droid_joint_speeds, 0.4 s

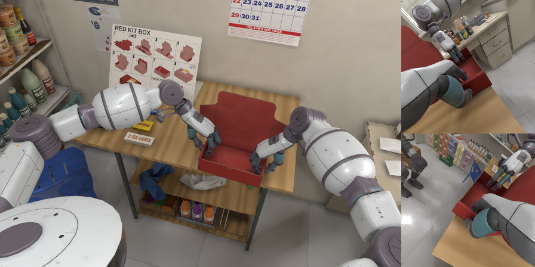R joints 128 54 -96 83 116 -77 -67, 778 -326 851, 0 -20 -98, -6 98 -20, 5, tips 30 72 142, 30 99 154, 6 97 155. L joints 116 26 -79 81 108 -65 -45, 798 -62 864, 0 -6 -100, 5 100 -6, 2, tips 27 -61 146, 36 -83 154, 6 -84 154. Torso joints 299. Base. Camera 75 -253 1720, 67 18 -72, 28 -96 2

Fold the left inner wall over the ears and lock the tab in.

[0.00, 0.00, 0.00, 0.00, 0.00, 0.00, 0.00, 1.00, 0.000, 0.000, 0.000, 0.000, 0.000, 0.000, 0.000, 0.000, 0.000, 0.16, -0.14, -0.18, -0.06, -0.19, -0.20, 0.20, 1.00, 0.000, 0.000, 0.000, 0.000, 0.000, 0.000, 0.000, 0.000, 0.000, 0.000, 0.000, 0.000, 0.000]
